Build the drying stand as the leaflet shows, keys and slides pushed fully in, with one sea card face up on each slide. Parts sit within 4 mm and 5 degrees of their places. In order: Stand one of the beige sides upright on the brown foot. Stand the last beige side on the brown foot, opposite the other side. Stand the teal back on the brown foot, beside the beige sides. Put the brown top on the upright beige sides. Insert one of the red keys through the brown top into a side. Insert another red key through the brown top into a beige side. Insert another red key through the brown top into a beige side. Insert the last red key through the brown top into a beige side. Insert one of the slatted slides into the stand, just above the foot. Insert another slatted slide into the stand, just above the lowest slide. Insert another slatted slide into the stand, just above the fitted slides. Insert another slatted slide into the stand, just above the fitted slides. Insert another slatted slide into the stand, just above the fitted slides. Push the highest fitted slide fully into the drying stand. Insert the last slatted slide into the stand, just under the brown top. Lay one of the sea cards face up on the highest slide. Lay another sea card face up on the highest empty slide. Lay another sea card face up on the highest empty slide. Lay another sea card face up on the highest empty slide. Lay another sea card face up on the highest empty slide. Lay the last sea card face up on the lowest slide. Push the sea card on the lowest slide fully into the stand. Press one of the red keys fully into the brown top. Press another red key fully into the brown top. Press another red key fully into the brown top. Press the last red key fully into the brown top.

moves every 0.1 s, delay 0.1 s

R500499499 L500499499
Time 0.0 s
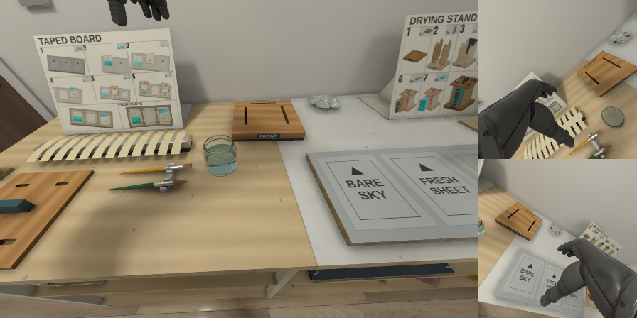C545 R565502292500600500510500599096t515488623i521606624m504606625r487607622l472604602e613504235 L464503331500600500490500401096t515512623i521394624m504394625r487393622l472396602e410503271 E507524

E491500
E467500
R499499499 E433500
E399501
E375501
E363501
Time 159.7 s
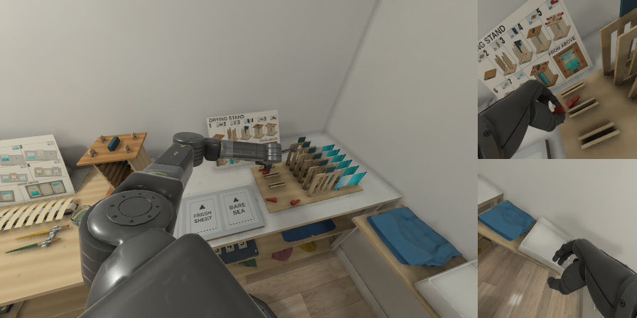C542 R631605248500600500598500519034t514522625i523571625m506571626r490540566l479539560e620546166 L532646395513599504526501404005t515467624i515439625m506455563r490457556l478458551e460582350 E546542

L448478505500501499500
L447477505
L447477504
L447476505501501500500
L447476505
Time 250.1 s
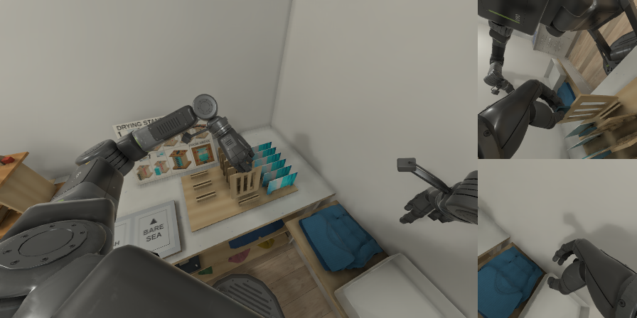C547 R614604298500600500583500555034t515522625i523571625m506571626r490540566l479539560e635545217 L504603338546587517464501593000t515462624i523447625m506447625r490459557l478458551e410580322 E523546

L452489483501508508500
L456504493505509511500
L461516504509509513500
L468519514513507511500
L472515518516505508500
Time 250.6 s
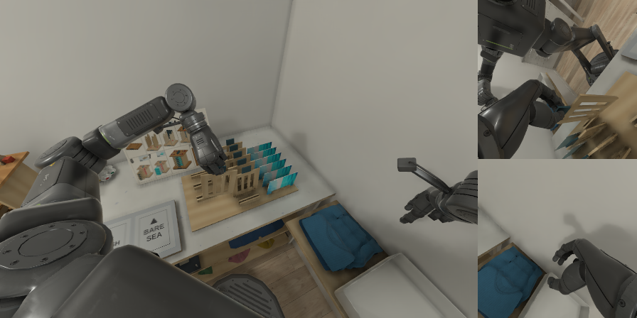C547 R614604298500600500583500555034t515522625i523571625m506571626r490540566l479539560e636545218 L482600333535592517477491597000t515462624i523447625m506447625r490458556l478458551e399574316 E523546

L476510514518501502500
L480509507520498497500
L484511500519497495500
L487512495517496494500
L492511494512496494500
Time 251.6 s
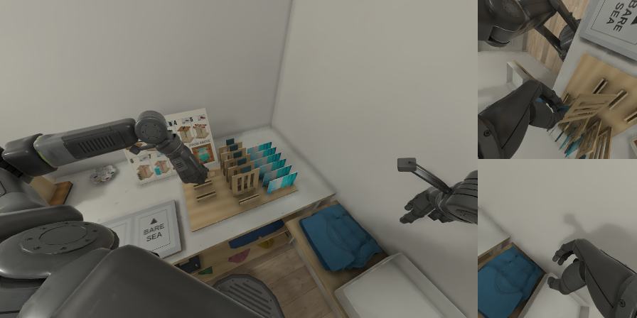C547 R614604298500600500583500555034t515522625i523571625m506571626r490540566l479539560e636545218 L468610338535574557472450582000t515462624i523447625m506447625r490458556l478458551e380561296 E523546

hold
hold
L500498500
hold
L501499501
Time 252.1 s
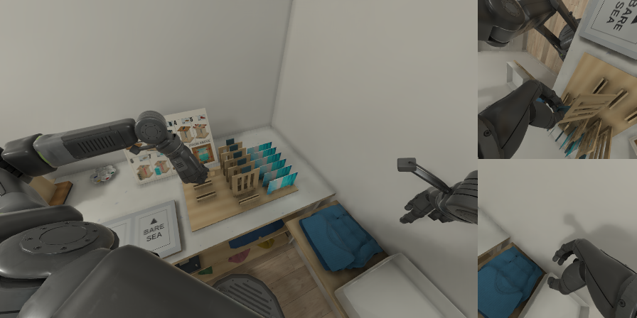C547 R614604298500600500583500555034t515522625i523571625m506571626r490540566l479539560e636545218 L468610338535574557472450582000t515462624i523447625m506447625r490458556l478458551e380561296 E523546

hold
hold
L500499499
B498502501
B494508505
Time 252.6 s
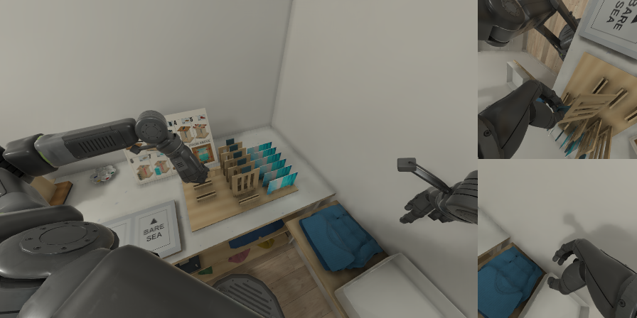C547 R614604298500600500583500555034t515522625i523571625m506571626r490540566l479539560e636545217 L468610338535574557472450582000t515462624i523447625m506447625r490458556l478458551e380561296 E523546

B487518512
B479528518
B471537523
B466543528
B462548532
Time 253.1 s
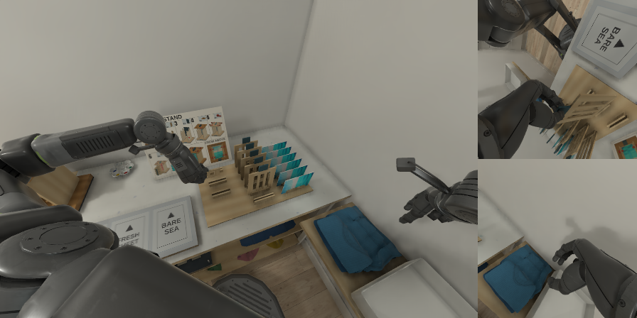C547 R612604297500600500583500555034t515522625i523571625m506571626r490540566l479539560e637545216 L467610338535574557472450582000t515462624i523447625m506447625r490458556l478458551e382560296 E523546

B459552534
B457554535
B458553535
B460551533
B463547531
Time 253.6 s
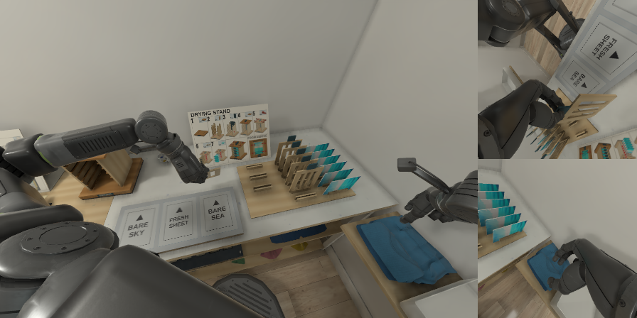C547 R614604298500600500583500555034t515522625i523571625m506571626r490540566l479539560e636545217 L468610338536574557472450582000t515462624i523447625m506447625r490458556l478458551e381561296 E523546

B466542527
B472536523
B479527517
B487518512
B494508505
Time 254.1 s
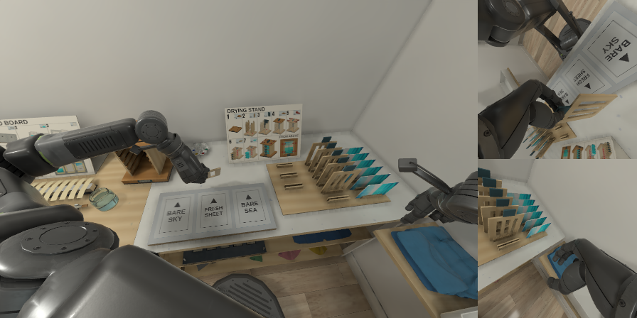C546 R615603298500600501583499555034t515522625i523571625m506571626r490540566l479539560e639545217 L469610338536574557472450582000t515462624i523447625m506447625r490458556l478458551e384561297 E523546

hold
hold
hold
hold
hold
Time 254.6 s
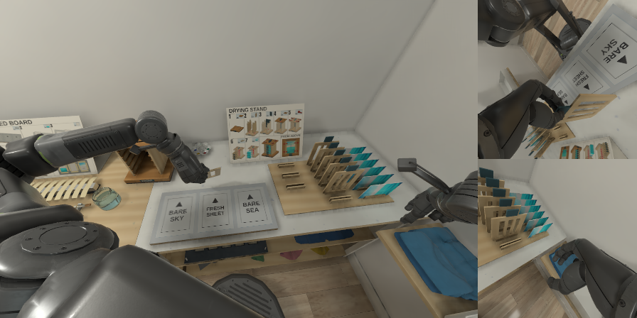C547 R614604298500600500583500555034t515522625i523571625m506571626r490540566l479539560e635545217 L468610338535574557472450582000t515462624i523447625m506447625r490458556l478458551e380561296 E523546

hold
hold
hold
hold
hold
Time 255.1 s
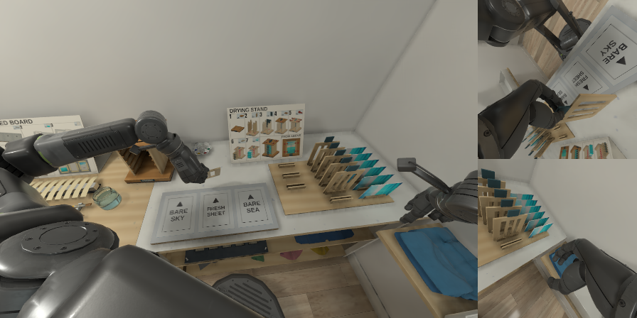C547 R614604298500600500583500555034t515522625i523571625m506571626r490540566l479539560e636545218 L468610338535574557472450582000t515462624i523447625m506447625r490458556l478458551e380561296 E523546

hold
hold
L491499497502500500500
L481499495504499501500
L468500491508498502500
L458501488510498503500
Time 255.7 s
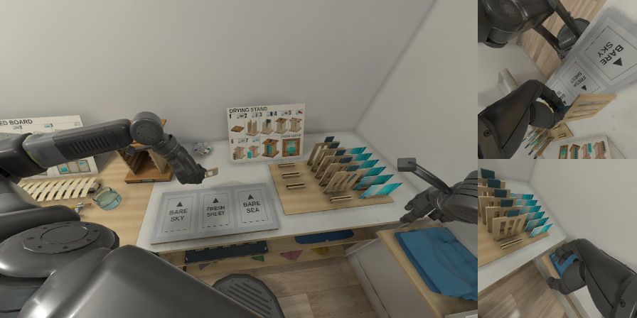C547 R614604298500600500583500555034t515522625i523571625m506571626r490540566l479539560e636545217 L464610338535573559472448581000t515462624i523447625m506447625r490458556l478458551e378556292 E523546

L450504486512498503500
L447509486513499503500
L448515488514500504500
L450522490515501505500t501481493r499499499
L454530493514503506500
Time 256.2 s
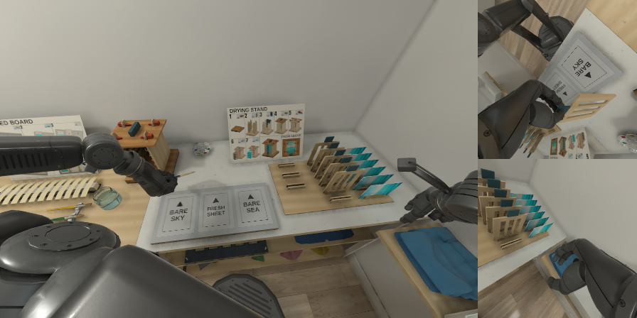C546 R614604298500600500583500555034t515522625i523571625m506571626r490540566l479539560e636545218 L440614332529560574473431567000t515462624i523447625m506447625r490458556l478458551e375529266 E523546

L457536495514505506500e500497491
L458538496514507507500e497506497
L456538496514508507500e495512498
L454533494515508506500e494515494
L452528492517507505500e493522485
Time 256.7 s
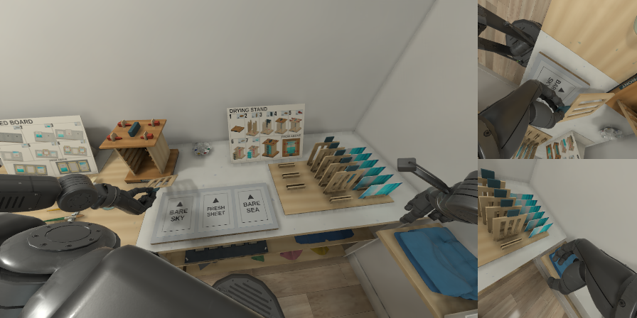C547 R614604298500600500583500555034t515522625i523571625m506571626r490540566l479539560e636545218 L415633329533541585489412546000t515462624i523447625m506447625r489457556l478458551e374529260 E523546

L452524489518506504500e492527476
L456523487518505503500e492530475
L462521487517504502500e494530481
L469520489515504502500e495529488
L478515493511503501500
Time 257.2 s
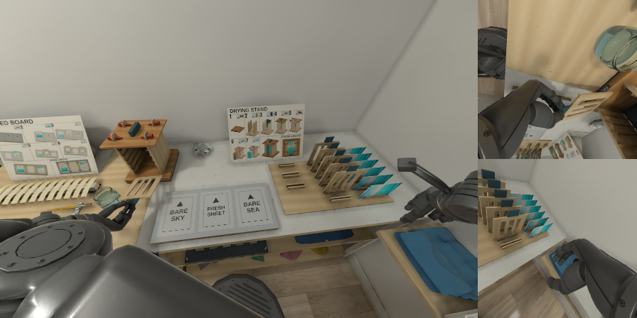C546 R614604298500600501583500555034t515522625i523571625m506571626r490540566l479539560e636545218 L394643324539517590497402519000t515462624i523447625m506447625r489457556l478458551e371541252 E523546

L486510498508502500500
L493506507
L497502513
L499500511500499501500
hold
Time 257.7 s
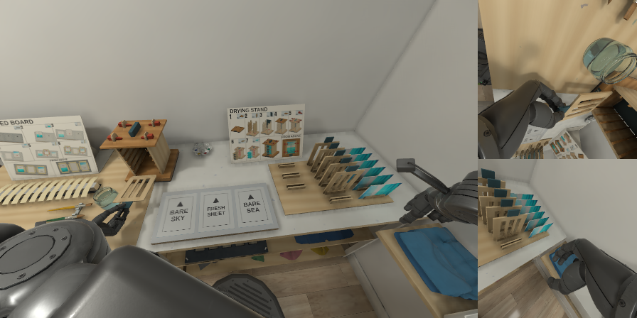C546 R614604298500600500583500555034t515522625i523571625m506571626r490540566l479539560e636545218 L387649325542505590497400507000t515462624i523447625m506447625r489457556l478458551e370549253 E523546

hold
hold
hold
hold
L502498502
hold
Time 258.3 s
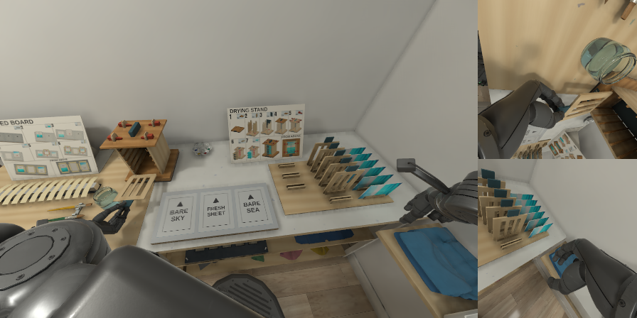C546 R614604298500600500583500555034t515522625i523571625m506571626r490540566l479539560e636545218 L387649326542506591498400507000t515462624i523447625m506447625r489457556l478458551e370550253 E523546

Lt501480492m500507497
hold
hold
Lm499508496l501501502
hold
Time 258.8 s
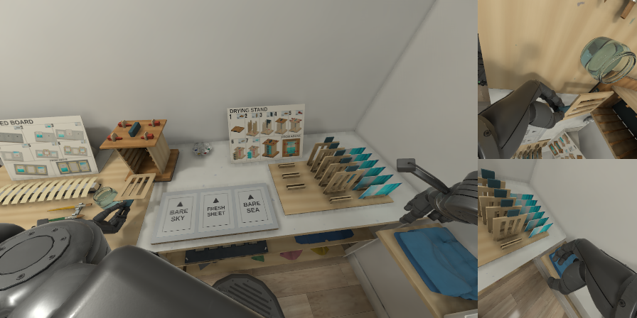C546 R614604298500600500583500555034t515522625i523571625m506571626r490540566l479539560e636545218 L387649326542506591498400507000t515462624i523447625m506447625r489457556l478458551e370550253 E523546

hold
Ll501501501
Ll501502501
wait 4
Re500504499 L502500506500501500500
L502501512500502501500
L501502520501502501500
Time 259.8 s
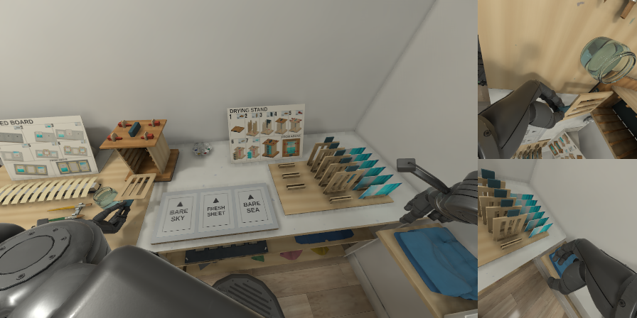C546 R614604298500600501583500555034t515522625i523571625m506571626r490540566l479539560e636545218 L387648327542506591498400507000t515462624i523447625m506447625r489457556l479461553e370549253 E523546

L499502526
L499505535501500502500
L498508540499500503500
L498510541497500504500
L498511541494500505500
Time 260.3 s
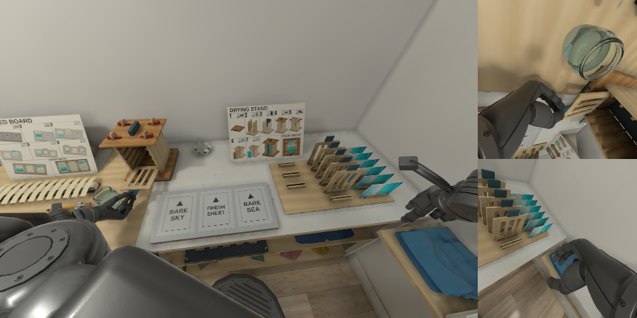C546 R614603298500600500583500555034t515522625i523571625m506571626r490540566l479539560e636545218 L386650341544506590501400506000t515462624i523447625m506447625r489457556l479461553e370553264 E523546

L499509541492499507500
L499508539491499508500
L499507532494499507500
L499506522497500505500
L500502512
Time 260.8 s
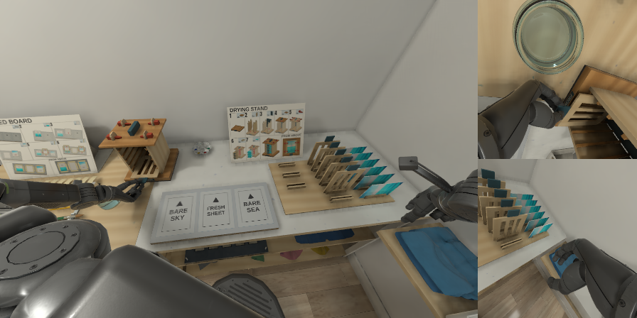C547 R614603298500600500583500555034t515522625i523571625m506571626r490540566l479539560e636545217 L385656362542522588512402519000t515461624i523446625m506446626r489457556l479461553e374556282 E523546

hold
L501499500
L501499499499499501500
hold
L501499500500500500500
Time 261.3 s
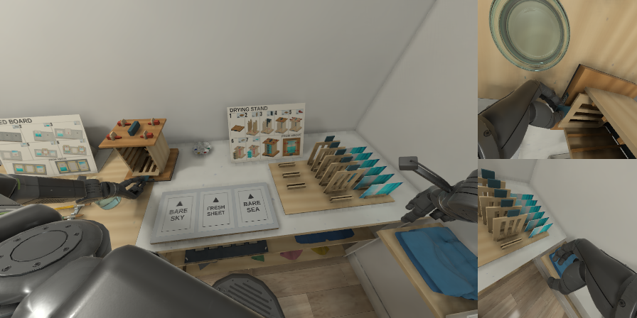C547 R614603298500600500583500555034t515522625i523571625m506571626r490540566l479539560e636545217 L385657364541523588514403519000t515461624i523446626m506446626r489457556l479461553e375557283 E523546

hold
hold
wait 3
L501498499
hold
hold
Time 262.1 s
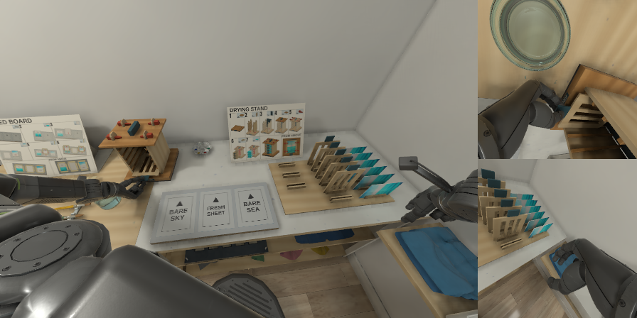C547 R614603298500600500583500555034t515522625i523571625m506571626r490540566l479539560e636545217 L385657363541523588513403519000t515461624i523446626m506446626r489457556l479461553e375556283 E523546

hold
L501498500t501490497i499506498m500504498
L501497500t501500500i500501500m500501500
Lt500501500i500499500m500499500
Lt500502500i500499500m500499500
Lt499502499i499498499m500498499
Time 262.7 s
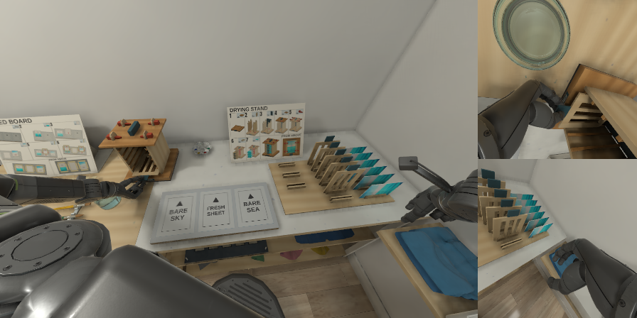C547 R614603298500600500583500555034t515522625i523571625m506571626r490540566l479539560e636545217 L385656363541523588514403519003t515463624i524445626m506445626r489457556l479461553e374556283 E523546

Lt499502500i499498500m500497500
Lt500504500i500494499m500495499r500501504l500500502
Li501496500m500496500l500500503
Lr500502507
hold
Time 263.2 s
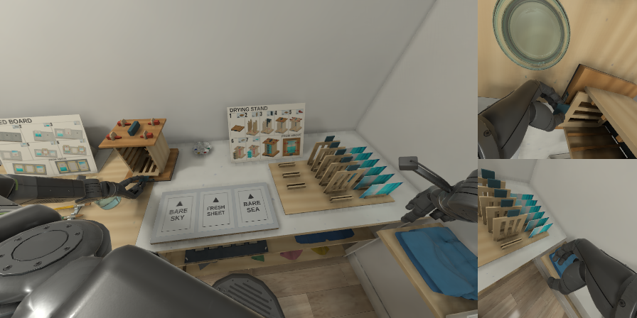C547 R614603298500600500583500555034t515522625i523571625m506571626r490540566l479539560e636545217 L385656363541523588514403519012t515467624i524439625m506440625r490458559l478461556e374556283 E523546

L501499498r500500503l501500502
L502498491r500500502
L502497484r500500502l501500502
L503494483
L505491488r500500502l500500501
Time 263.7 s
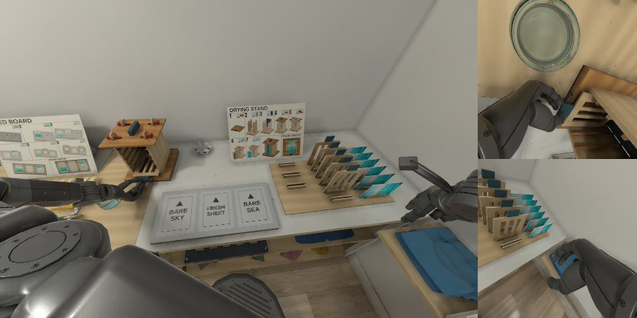C547 R614603298500600500583500555034t515522625i523571625m506571626r490540566l479539560e636545217 L385656358541523588514403519013t515467624i524439626m506440625r490459565l479461558e373555279 E523546

L504491501l500499501
L503494513r500501501
L501498521
L500499522
L500499514
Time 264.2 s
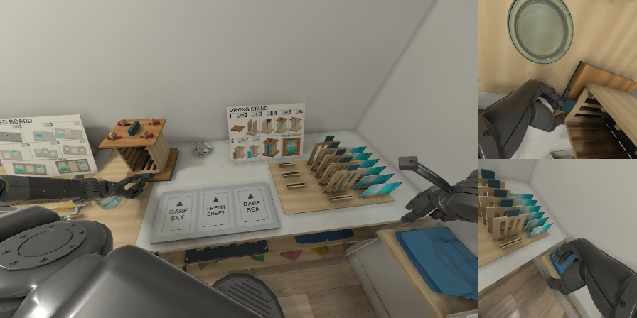C547 R614603298500600500583500555034t515522625i523571625m506571626r490540566l479539560e636545218 L386653363541523588514403519013t515467624i524439626m506440625r490460566l478461559e374554280 E523546

L501499505
hold
hold
hold
hold
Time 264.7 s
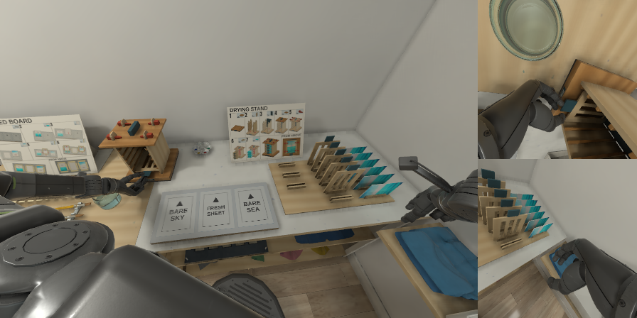C547 R614603298500600500583500555034t515522625i523571625m506571626r490540566l479539560e636545218 L386653365541523588514403519013t515467624i524439626m506440625r490460566l478461559e374555282 E523546

hold
L501497493
L502495484
L502492479
L503489478500499500500
L504483479500497498500
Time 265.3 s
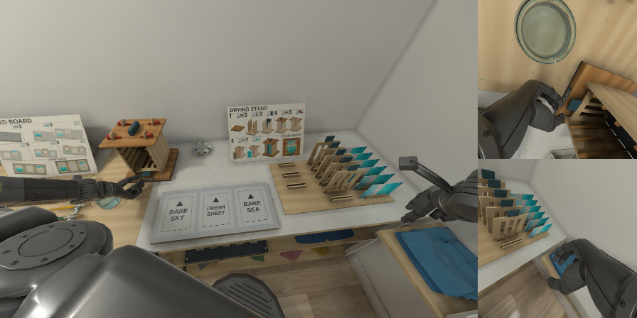C547 R614603298500600500583500555034t515522625i523571625m506571626r490540566l479539560e636545217 L386651359541523588514403519013t515467624i524439626m506440625r490460566l478461559e373552278 E523546

L507477480499496496500
L509474481497494494500
L511476483496493492500
L512486491493494489500
L513497498491495487500
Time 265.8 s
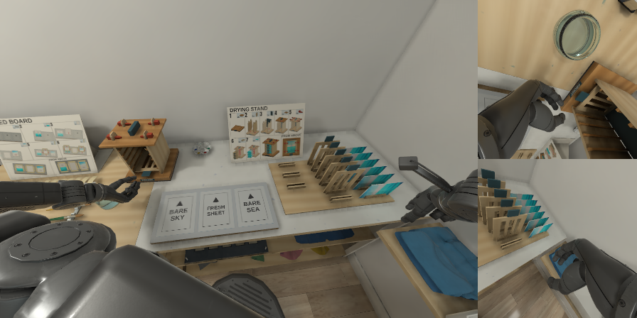C546 R614603298500600500583500555034t515522625i523571625m506571626r490540566l479539560e636545218 L390640350534524591499403526013t515467624i524439626m506440625r490460566l478461559e372540269 E523546

L515502500489495486500
L514499499489495487500
L512492497489495488500
L510488497490495490500
L508488497492496493500
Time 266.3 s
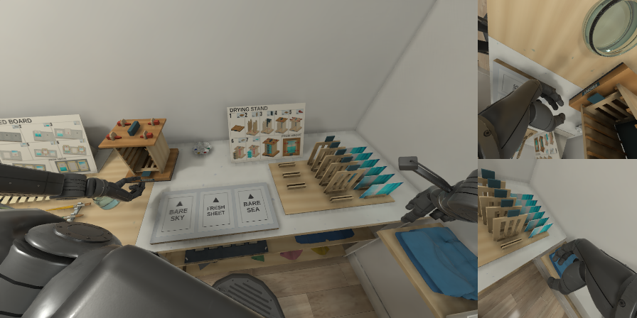C547 R614603298500600500583500555034t515522625i523571625m506571626r490540566l479539560e636545217 L396640348533533589477412541013t515467624i524439626m506440625r490460566l478461559e376534277 E523546

L506490499494497495500
hold
hold
L501499500500500500500
hold
hold
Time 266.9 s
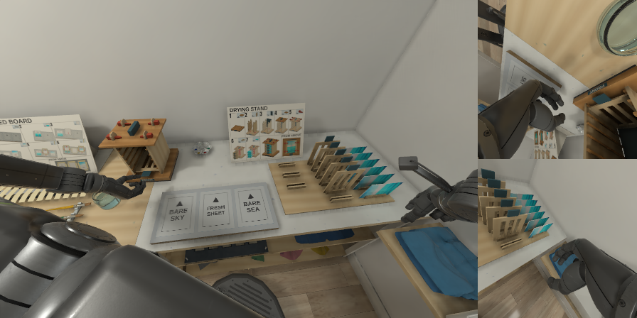C547 R614603298500600500583500555034t515522625i523571625m506571626r490540566l479539560e636545217 L398637348531537587470417546013t515467624i524439626m506440625r490460566l478461559e379529280 E523546

hold
B501497494
B503492484
B505485471
B507479460
B508474450
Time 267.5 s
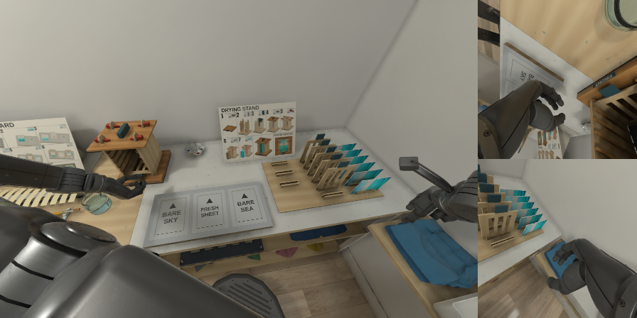C547 R615603298500600500583500555034t515522625i523571625m506571626r490540566l479539560e637545219 L398637348531537587470417546013t515467624i524439626m506440625r490460566l478461559e378528279 E523546

B509469440
B510465432
B511462426
B512460422
B512458419
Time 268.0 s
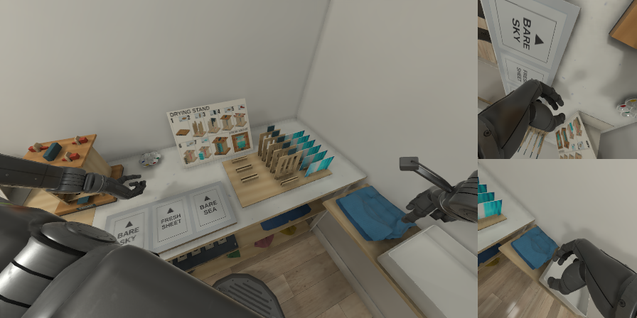C547 R614603298500600500583500555034t515522625i523571625m506571626r490540566l479539560e634545221 L398637348531537587470417546013t515467624i524439626m506440625r490460566l478461559e375528277 E523546

B512458419
B512459420
B512460421
B511462427
B510466433
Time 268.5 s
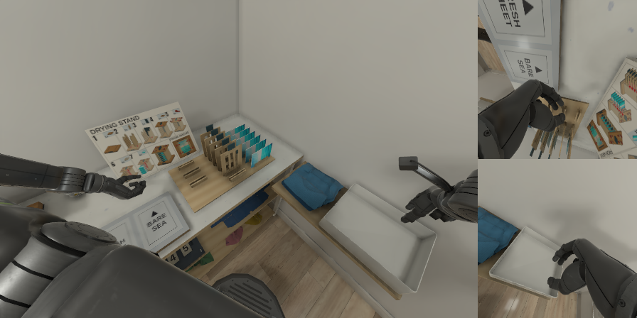C547 R614603298500600500583500555034t515522625i523571625m506571626r490540566l479539560e634545221 L397637348531538587470417547013t515467624i524439626m506440625r490460566l478461559e375529277 E523546

B509469440
B508475451
B506480461
L498500500 B505486472
B503492484
